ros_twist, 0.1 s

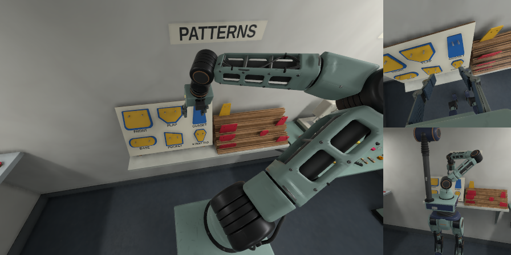R 448 29 369, 40 1 -91, 0 -100 -1, 71. Base. Head -10 48. Camera -2 121 773, 66 -12 -74, -18 -98 0

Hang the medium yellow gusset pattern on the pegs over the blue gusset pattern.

twist: {linear: {x: 0.027, y: -0.232, z: -0.003}, angular: {x: -0.03, y: -0.28, z: 0.02}}
gripper: {position: 0.071}
cmd_vel: {linear: {x: 0.000, y: 0.000}, angular: {z: 0.00}}
head: {pan: 0.00, tilt: 0.00}
